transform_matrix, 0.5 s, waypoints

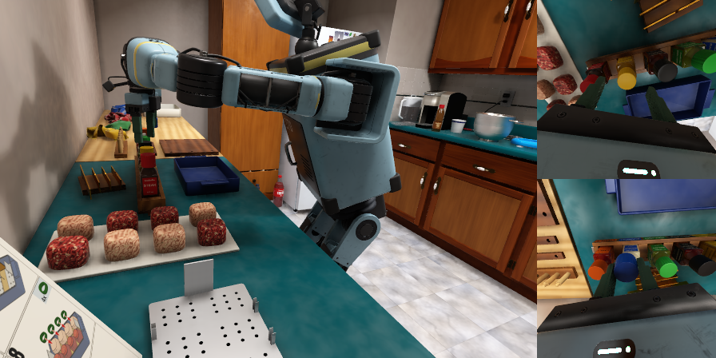R 579 -215 196, 1 -2 -100, -41 91 -2, 36. L 552 28 192, 0 0 -100, -20 -98 1, 72. Base. Camera 355 932 378, -18 -93 -32, -98 17 7
right matrix: -0.914 -0.405 0.007 0.579 -0.406 0.914 -0.018 -0.215 0.001 -0.020 -1.000 0.196; gripper: 0.036
left matrix: 0.979 -0.203 -0.004 0.552 -0.203 -0.979 -0.005 0.028 -0.003 0.006 -1.000 0.192; gripper: 0.072
base: 0.000 0.000 0.000

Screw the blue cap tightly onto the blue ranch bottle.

right matrix: -0.899 -0.437 0.015 0.591 -0.438 0.899 -0.019 -0.209 -0.006 -0.024 -1.000 0.189; gripper: 0.031
